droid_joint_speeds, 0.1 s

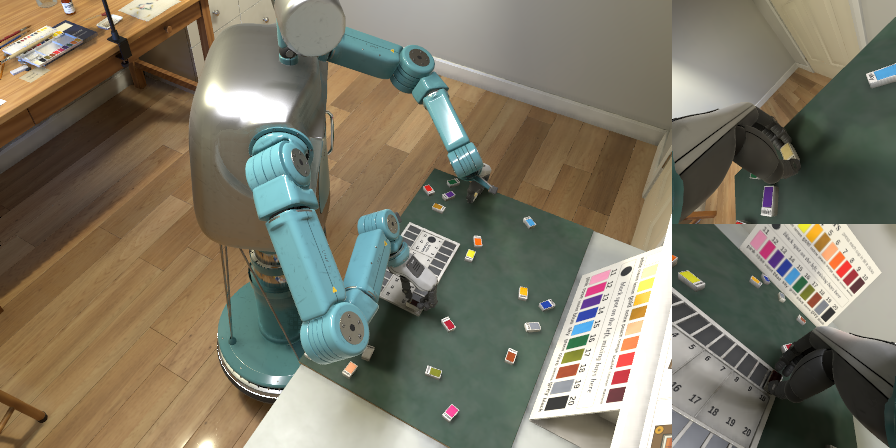R joints 42 58 -74 138 11 -100 105, 360 -257 46, 0 0 -100, 86 -52 0, 18, tips 15 30 125, 21 63 125, 4 64 125. L joints 80 8 -102 72 47 -94 129, 548 98 25, 0 -1 -100, -55 -83 1, 26, tips 15 -27 123, 20 -68 125, 4 -68 125. Torso joints 295. Base. Camera 183 -962 1102, -1 66 -75, 100 2 1

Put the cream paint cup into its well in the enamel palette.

[-0.05, -0.03, -0.03, -0.10, -0.07, 0.08, 0.01, 0.82, 0.000, 0.018, 0.000, 0.000, 0.000, 0.000, 0.000, 0.000, 0.000, 0.05, 0.03, 0.04, 0.08, 0.03, -0.07, -0.01, 0.89, -0.005, 0.035, 0.021, 0.004, -0.033, 0.019, 0.002, -0.011, 0.011, 0.000, 0.000, 0.000, 0.00]
